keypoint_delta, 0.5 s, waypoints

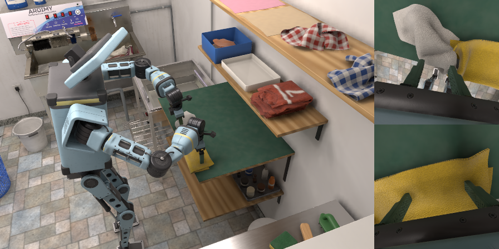R -2 1187 1184, 1 100 1, 30 0 -95, 110. L -102 1104 1391, 6 96 27, 31 24 -92, 50. Base. Camera 2092, -3 64 77, 100 5 0

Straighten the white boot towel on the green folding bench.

R485502490501500498498502507 L500500500 B500499500
